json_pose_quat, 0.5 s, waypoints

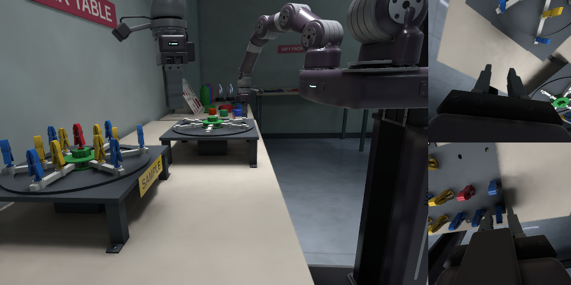R 304 -619 54, 0 1 -100, -1 -100 0, 34. L 474 232 234, -1 0 -100, 37 -93 0, 36. Base. Camera 347 750 291, 9 -96 -27, -100 -8 -3
{"right": {"position": [0.304, -0.619, 0.054], "rotation": [0.003, -1.000, 0.003, 0.001], "gripper": 0.034}, "left": {"position": [0.474, 0.232, 0.234], "rotation": [0.000, -0.982, -0.190, 0.004], "gripper": 0.036}, "base": [0.000, 0.000, 0.000]}

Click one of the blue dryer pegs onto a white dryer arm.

{"right": {"position": [0.303, -0.618, 0.054], "rotation": [0.002, -1.000, 0.003, 0.001], "gripper": 0.000}}
